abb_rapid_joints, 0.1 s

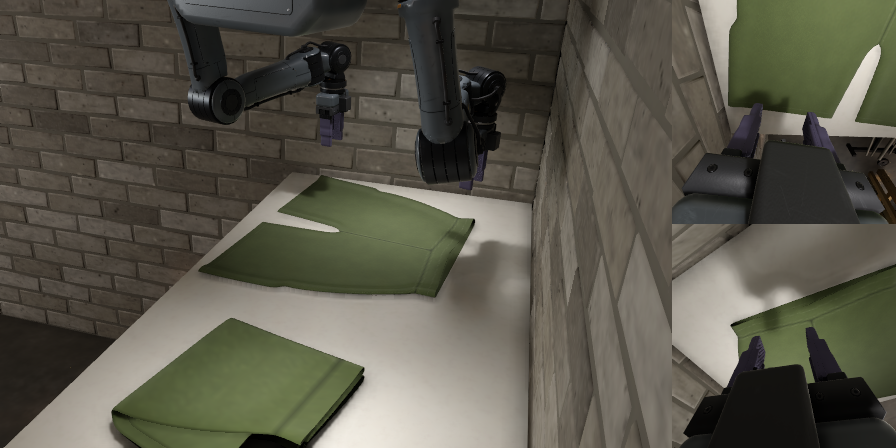R joints -3 14 -19 108 50 -107 61, 384 -255 172, 0 0 -100, -100 0 0, 55. L joints 4 -4 -8 98 -13 -103 -62, 444 155 172, 0 -1 -100, -99 -12 0, 54. Torso joints 786. Base. Camera -859 -680 658, 77 48 -43, 54 -84 3
T_ROB_R: MoveAbsJ [-2.8,14.3,-18.7,108.1,49.9,-106.7,60.9], vmax, fine, tool0;
T_ROB_R: g_MoveTo 55.0;
T_ROB_L: MoveAbsJ [3.6,-3.6,-7.7,98.4,-13.0,-102.6,-62.3], vmax, fine, tool0;
T_ROB_L: g_MoveTo 54.1;
Set_torso [786.0];
Set_base [0.0,0.0,0.0];

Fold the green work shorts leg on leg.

T_ROB_R: MoveAbsJ [-2.9,14.2,-18.6,108.2,50.0,-106.6,60.8], vmax, fine, tool0;
T_ROB_L: MoveAbsJ [3.6,-3.5,-7.8,98.4,-13.0,-102.6,-62.2], vmax, fine, tool0;
Set_base [11.6,-12.1,4.1];
